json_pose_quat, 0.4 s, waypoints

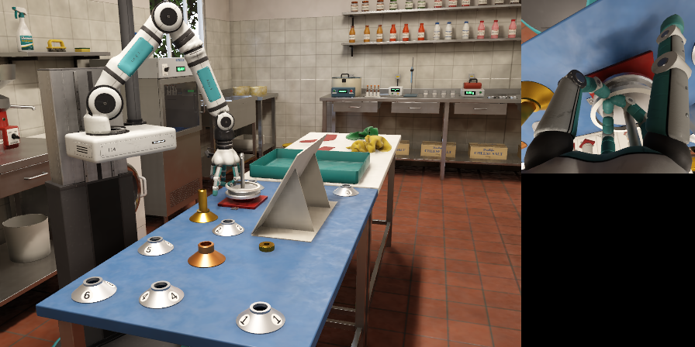R 266 361 64, 1 1 -100, 80 60 2, 4, tips 0 -9 132, 100 -32 140, 6 8 132, -6 8 132, -89 -29 145. Base. Camera 1561 -839 543, -66 71 -24, 73 68 -2
{"arm": {"position": [0.266, 0.361, 0.064], "rotation": [0.004, 0.446, 0.895, 0.008], "gripper": 0.004, "thumb": [0.000, -0.009, 0.132], "index": [0.100, -0.032, 0.140], "middle": [0.006, 0.008, 0.132], "ring": [-0.006, 0.008, 0.132], "little": [-0.089, -0.029, 0.145]}, "base": [0.000, 0.000, 0.000]}

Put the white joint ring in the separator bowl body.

{"arm": {"position": [0.266, 0.361, 0.058], "rotation": [0.004, 0.445, 0.895, 0.009], "gripper": 0.000, "thumb": [0.000, 0.002, 0.123], "index": [0.100, -0.033, 0.140], "middle": [-0.002, -0.005, 0.117], "ring": [-0.003, 0.001, 0.128]}}
